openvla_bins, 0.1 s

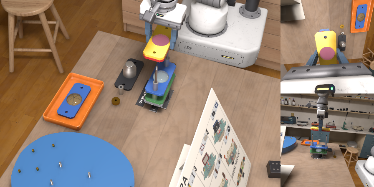R 56 -144 1139, -2 65 76, -93 -28 22, 58. Camera 1011, 2 -64 -76

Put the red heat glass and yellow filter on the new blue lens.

130 132 131 128 128 128 111
